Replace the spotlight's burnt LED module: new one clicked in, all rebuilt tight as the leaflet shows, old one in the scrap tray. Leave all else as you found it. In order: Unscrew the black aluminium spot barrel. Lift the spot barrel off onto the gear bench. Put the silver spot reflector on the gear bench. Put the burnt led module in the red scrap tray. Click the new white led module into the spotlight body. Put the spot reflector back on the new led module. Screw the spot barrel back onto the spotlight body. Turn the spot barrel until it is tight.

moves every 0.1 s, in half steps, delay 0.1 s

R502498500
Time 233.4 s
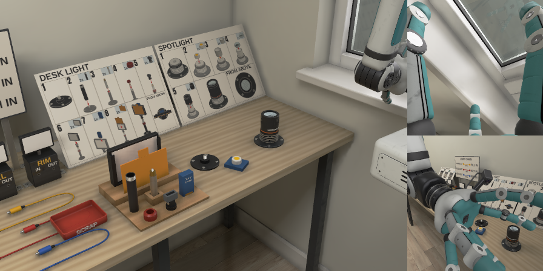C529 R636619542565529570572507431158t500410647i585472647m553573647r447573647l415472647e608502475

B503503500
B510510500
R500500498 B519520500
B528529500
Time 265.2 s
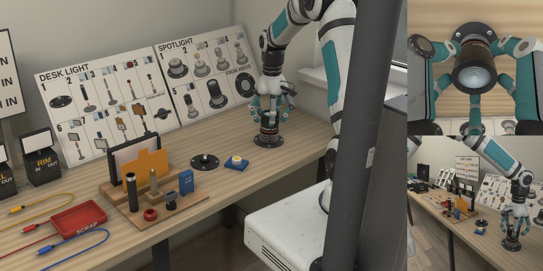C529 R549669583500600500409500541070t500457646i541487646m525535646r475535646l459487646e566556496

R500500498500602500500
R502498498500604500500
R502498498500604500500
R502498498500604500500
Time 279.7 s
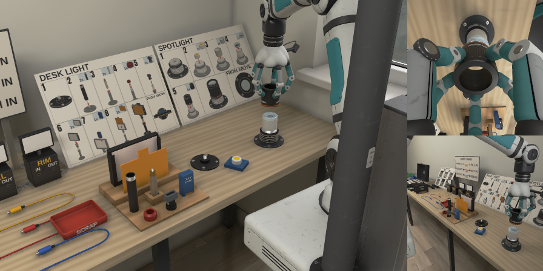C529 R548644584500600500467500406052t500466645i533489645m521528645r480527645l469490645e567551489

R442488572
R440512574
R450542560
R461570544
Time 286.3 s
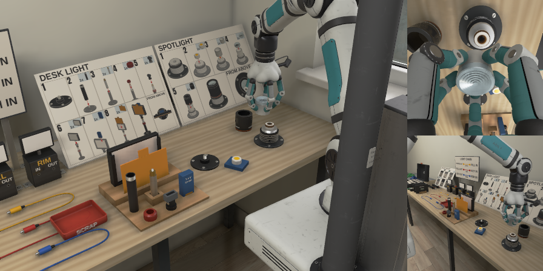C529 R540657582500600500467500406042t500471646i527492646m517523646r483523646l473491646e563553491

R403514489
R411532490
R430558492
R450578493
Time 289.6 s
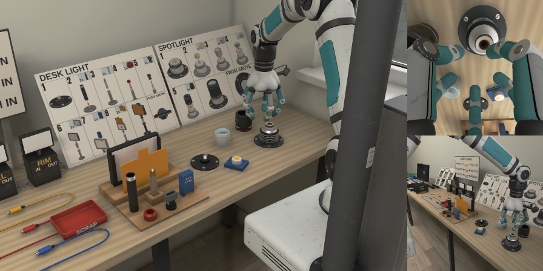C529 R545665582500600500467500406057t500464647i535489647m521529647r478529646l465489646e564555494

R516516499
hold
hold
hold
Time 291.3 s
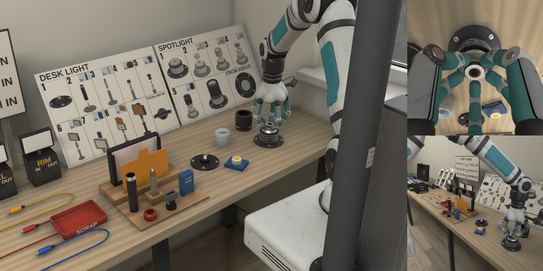C529 R550675583500600500467500406032t500476645i522493644m514519645r485520645l477492644e565557498

Rt500509501i492502501m497496501r505493501l508503501
Rt500506500i495501500m496495500r503496500l505502500
Rt500500499i500500499m499499500r503495500l505502500
Rt500508496i491503495m494492495r505493496l508502496
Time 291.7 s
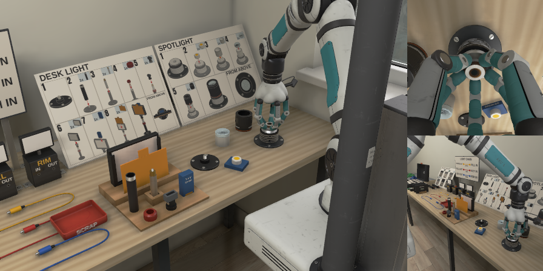C529 R550675583500600500467500406027t500479648i520494648m513518648r487518648l479494647e565557498

Rt500517491i480506488m488483488r512484488l519506489
Rt500521489i475508485m485479485r514481485l523507485
R502496498t500519490i477507487m486481486l521507487
R502490498m486480486r513482487
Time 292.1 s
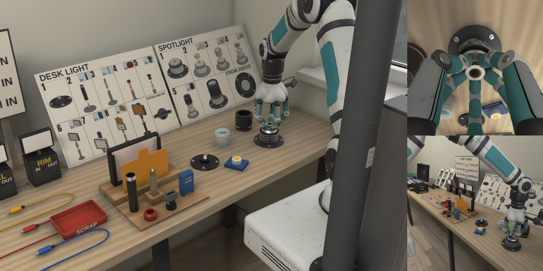C529 R550675583500600500467500406024t500480647i519494646m512516647r488516647l481494647e565557498

R502480498t500520489i476508485m485479484r514481485l523507485
R500462498
R500446498
R495430495
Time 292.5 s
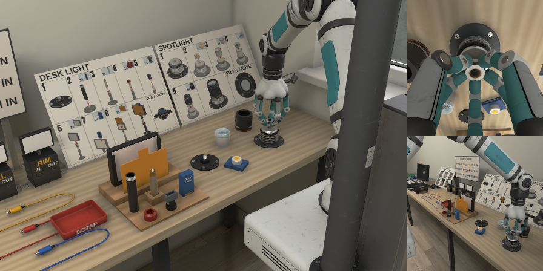C529 R549670582500600500467500406024t500481647i519494647m511516647r488516646l481494646e565556497

R490414492t500519490m486479485r514481486l522507486
R481404483
R471408475502502502500
R464430470512508508500i476507486l522506486
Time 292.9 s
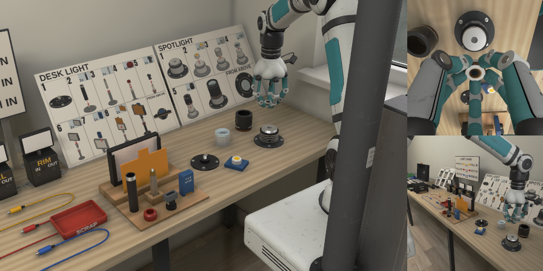C529 R546652580500600501467501406024t500481647i519494647m512516647r488516646l481494646e566551489

R461456466519516515500
R454474458524520518500
R442486450526520518500t500518490i477507486m487479485r514482487l521506487
R432494441526518518500
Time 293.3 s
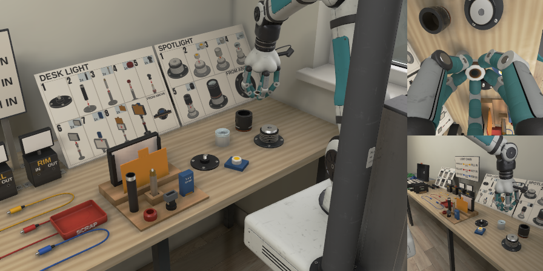C529 R536643572491598516455510411024t500480647i519494647m512516647r488516646l481494646e567543474

R425498436524518518500
R423498435524518518500
R423498433519518517500
R421498433505520517500
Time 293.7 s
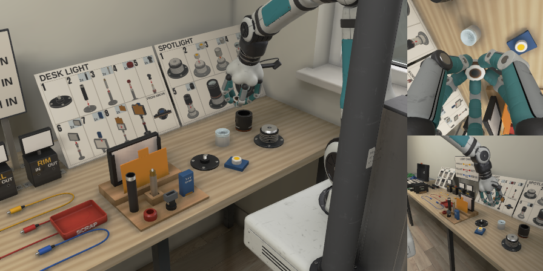C529 R519643559482592536442520421024t500480647i519494647m512516647r489516646l481494646e569539457

R420500437491522518500
R420500439485520517500
R421500437484518515500
R421498435484518515500
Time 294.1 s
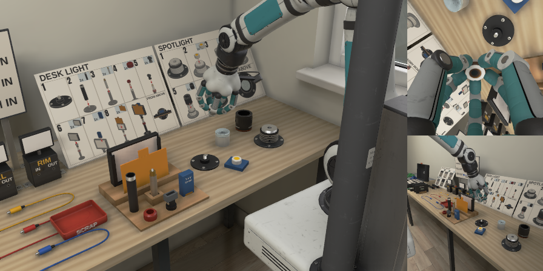C529 R501643546477591535428508431024t500480647i519494647m512516647r489516646l481494646e569538452

R419498435484518515500
R420498437484518515500
R420498437484518513500
R420498437486518513500
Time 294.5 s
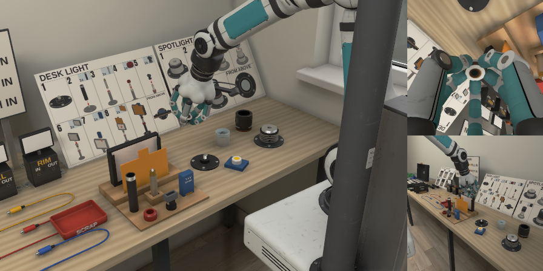C529 R483643531472592528419493441024t500480647i519494647m512516647r489516646l481494646e566538451

R421498437486518515500
R421498437486518515500
R421498437484518515500
R420498437483518517500
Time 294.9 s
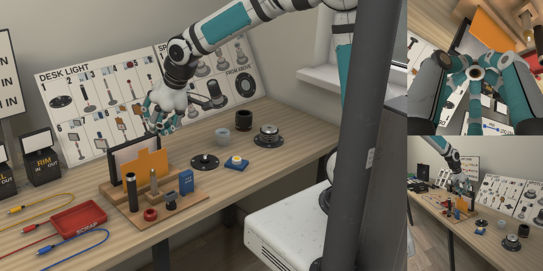C529 R464643517467591524413480455024t500480647i519494647m512516647r489516646l481494646e562539452

R421498437483520517500
R421498437484520511500
R420498437483516505500
R420498437480516502500
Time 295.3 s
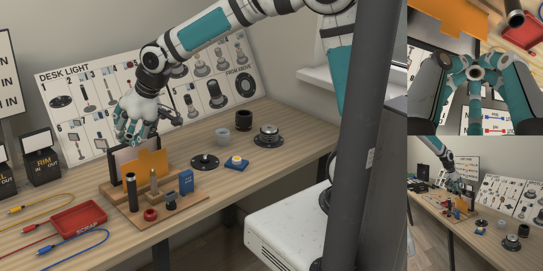C529 R446643503462591518410468471024t500480647i519494647m512516647r489516646l481494646e554540453

R420498437478516500500
R422500439475516498500
R424508441473518499500
R434526449475518498500
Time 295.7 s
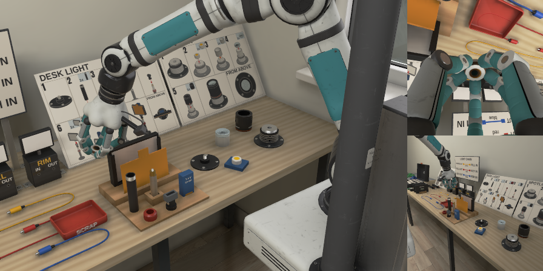C529 R428643490464593507407465489024t500480647i519494647m512516647r489516646l481494646e542545455

R448548459479516498500
R462572470486510499500
R473588476m488479485r513483487l521505487
R485592484
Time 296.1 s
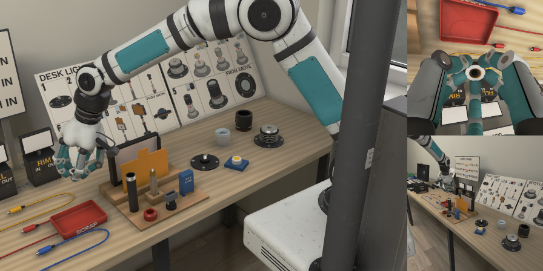C529 R417656481467594498406467503024t500480647i519494647m512516647r489516646l481494646e528552457

R494588491
R500566498
R502542500
R502518500
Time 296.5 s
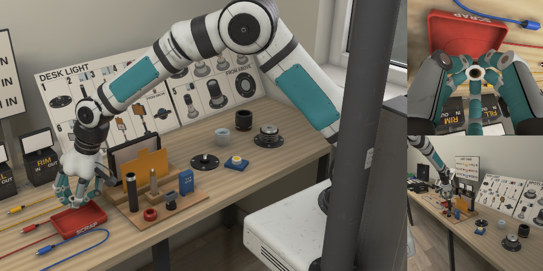C529 R415673480466594498406466503024t500480647i519494647m512516647r489516646l481494646e520559458

hold
hold
R504498499
R504500499
R502512500
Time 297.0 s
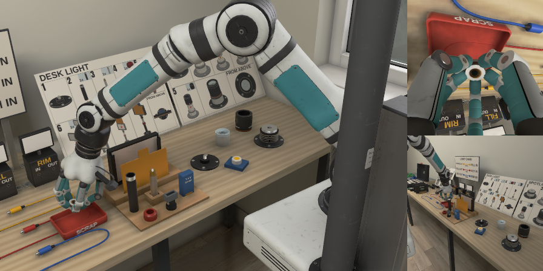C529 R415675480466594498406466503024t500480647i519494647m512516647r489516646l481494646e518560458

R502526500
R502536500
R504536499
R504528499t501518490m487479486l522504487
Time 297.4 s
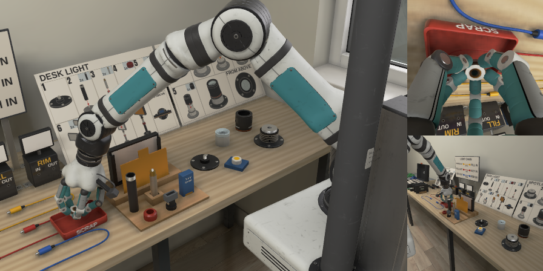C529 R415682480466594498406466502024t500480647i519494647m512516647r489516646l481494646e516562459

R502516500500500502500
hold
hold
Rt501514493i482506490m490484490r510487491l517503491
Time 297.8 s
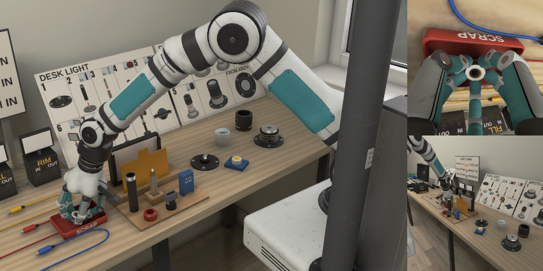C529 R415685480466594498406466502024t500480647i519494647m512516647r489516646l481494646e515563459

Rt500505498i494502497m496494497r504495497l506501497
Rt500499500i500499500m501500500r500501500l499500500
Ri501500500
Rt500499500m500500499r500500499
R504498499i500500499m500500499r499500500l500499500
R504496499t500497500i502499500m501502500r498502500l497499500
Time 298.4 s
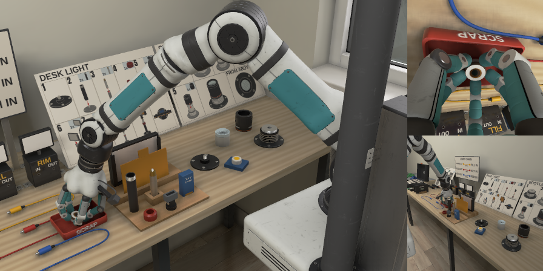C529 R415685480466594498406466502028t500479648i521493647m514518647r488518647l480494647e515563459

R504492499t500492499i506498500m504505500r496505500l493497500
R508482501t500491499i507497500m504506500r495506500l492497500
R510472500t500495499i504498500m502504500r497504500l496498500
R508462501t500499500m501501500r499501500l499500500
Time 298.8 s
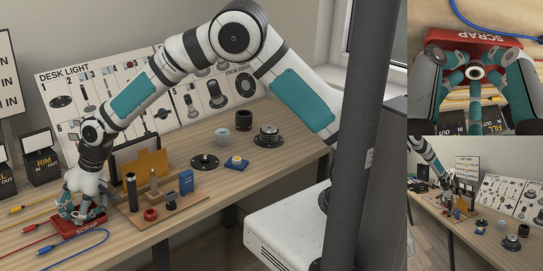C529 R416683480466594498406466502039t500472647i526492647m516522647r484522646l474491647e516562459

R504452499t500501500
R504434501
R507412503t500501500
R513400506
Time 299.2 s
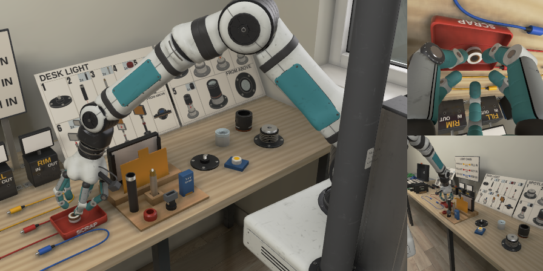C529 R417673480465594498406466502042t500471647i527491647m517523647r483523646l473491647e520558458

R518398509
R527402515504496499500
R535412522508492501500
R545432526514486501500
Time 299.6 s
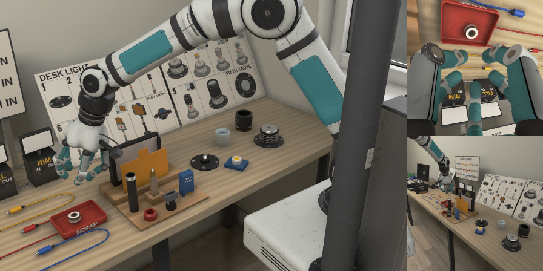C529 R420652482465594499406465501041t500471647i527491647m517523647r483523646l473491647e531550456

R554454531523480502500
R568474538527476501500
R580488547527474501500
R587496551525474502500
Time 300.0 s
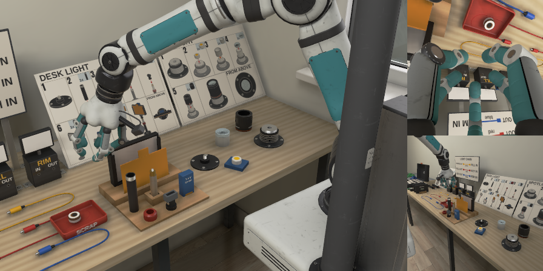C529 R432641489464593508408465483041t500471647i527491647m517523647r483523646l473491647e544544454

R589498553525474502500
R589498555524474498500
R589498555523476494500
R589498555523476490500
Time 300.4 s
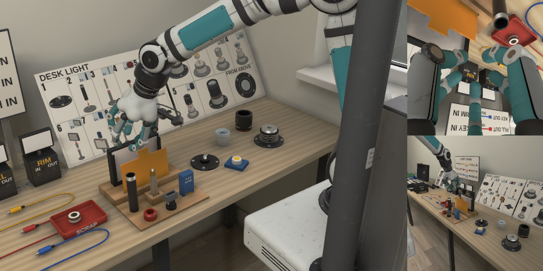C529 R450641501460590517414470458041t500471647i527491647m517523647r483523646l473491647e558539451

R591498555520474486500
R589498555520476486500
R589500555520476486500
R589500555520474486500
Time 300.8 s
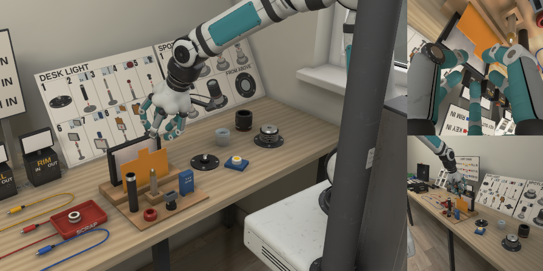C529 R470641513464590524422485439041t500471647i527491647m517523647r483523646l473491647e568538448

R589498555518474485500
R583498552507476481500
R576496549494478479500
R570498548486478476500
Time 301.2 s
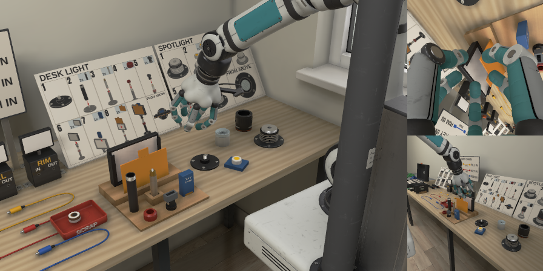C529 R489641525469591527435500424041t500471647i527491647m517523647r483523646l473491647e573537445

R569498546485476474500
R567500547485476474500
R565504543486476476500
R555514537487476476500
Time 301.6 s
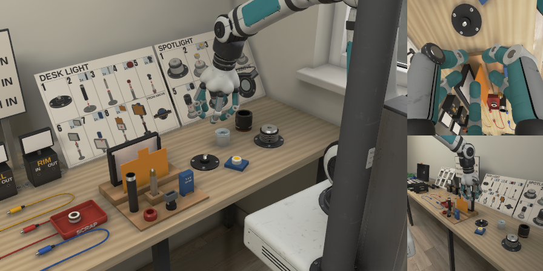C529 R504641534482598512450502414041t500471647i527491647m517523647r483523646l473491647e569538451

R544528531487478476500
R539548525491484481500
R537566524494490487500
R530582519497494492500
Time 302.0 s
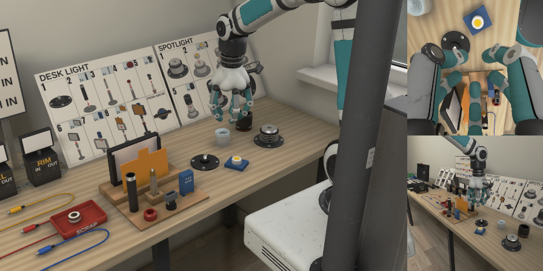C529 R515648541497600501464500407041t500471647i527491647m517523647r483523646l473491647e564540462

R523594514
R516596507
R511586502
R506566501
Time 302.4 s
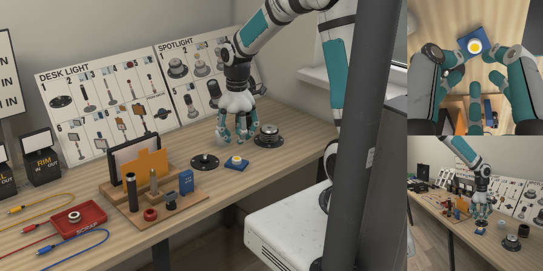C529 R520667545501600499467499406041t500471647i527491647m517523647r483523646l473491647e559544473

R504544499
R502520500
hold
hold
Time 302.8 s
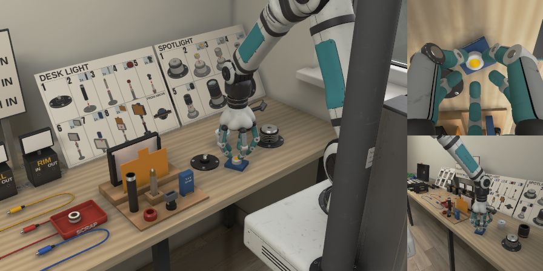C529 R520678545501600500467500406041t500471647i527491647m517523647r483523646l473491647e556547479

R502510498
R502524498
R502530500
R502526500
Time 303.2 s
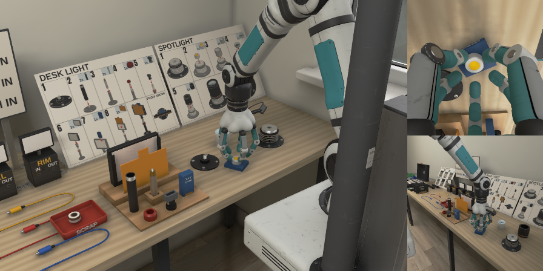C529 R520681545501600500467500406041t500471647i527491647m517523647r483523646l473491647e555548480

R502514498
hold
hold
R502498500
